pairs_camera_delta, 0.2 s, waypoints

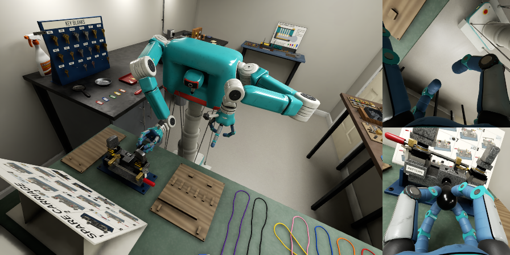R -220 85 777, -43 54 -72, -87 -2 50, 24, tips 0 -18 122, 19 0 122, 0 19 122, -18 0 123. L 125 29 762, -14 76 63, -89 -38 26, 27, tips 0 20 111, 95 0 110, 0 -20 111, -96 0 109. Base. Camera 661, 14 -76 -64

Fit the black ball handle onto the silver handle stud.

R: position x=-3 y=+4 z=-4 rotation rx=+0.1 ry=+0.0 rz=+0.0 grip=-15 thumb thumb_x=+0 thumb_y=+10 thumb_z=-5 index index_x=-17 index_y=-2 index_z=-8 middle middle_x=+0 middle_y=-16 middle_z=-7 ring ring_x=+17 ring_y=-2 ring_z=-9 | L: position x=+0 y=+0 z=+0 grip=-1 thumb thumb_x=+0 thumb_y=+0 thumb_z=+0 index index_x=+2 index_y=+0 index_z=-1 middle middle_x=+0 middle_y=+0 middle_z=+0 ring ring_x=+0 ring_y=+0 ring_z=+1 | base forward=+0 left=+0 turn_left=+0.0
